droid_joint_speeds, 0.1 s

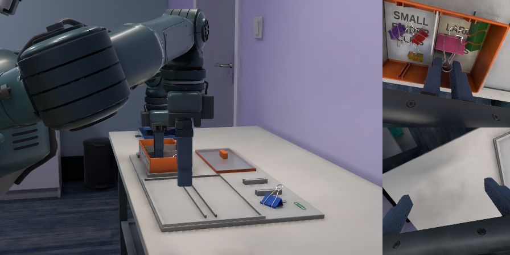R joints 108 40 -88 111 -72 98 -107, 393 -136 958, 0 0 -100, 0 100 0, 110. L joints 102 88 -97 122 93 -94 -137, 339 389 854, 0 0 -100, 16 -99 0, 15. Torso joints 264. Base. Camera 377 -887 1157, 4 98 -18, 100 -4 0

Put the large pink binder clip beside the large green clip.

[0.00, 0.00, 0.00, 0.00, 0.00, 0.00, 0.00, 0.00, -0.04, -0.14, 0.01, -0.21, -0.01, 0.03, -0.07, 1.00, 0.000, 0.000, 0.000, 0.00]
